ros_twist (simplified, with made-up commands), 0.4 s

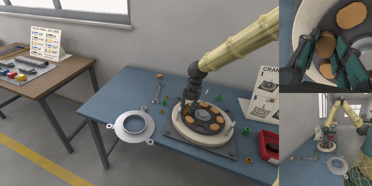R 573 -419 80, -1 -1 -100, -64 -77 1, 32. Base. Camera 133 -24 608, 75 -22 -62, -28 -96 0

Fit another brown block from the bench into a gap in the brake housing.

twist: {linear: {x: -0.001, y: 0.002, z: -0.017}, angular: {x: 0.00, y: 0.00, z: 0.00}}
gripper: {position: 0.000}
cmd_vel: {linear: {x: 0.000, y: 0.000}, angular: {z: 0.000}}
